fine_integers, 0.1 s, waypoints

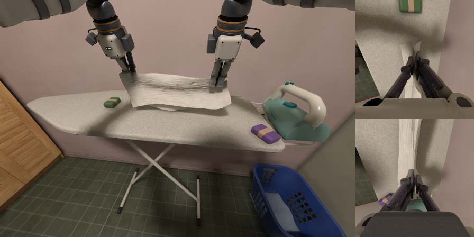R 562 -96 1026, 35 -3 -94, 94 -6 35, 3. L 589 212 1027, 35 -2 -94, 93 -7 35, 3. Camera 152 6 1154, 82 6 -57, 7 -100 0
56211,-9552,102560,20872,19538,3424,291,58906,21222,102683,20951,19467,3582,305

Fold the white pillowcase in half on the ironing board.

56315,-9521,103260,20708,19394,3647,425,59095,21261,103383,20853,19377,3766,512
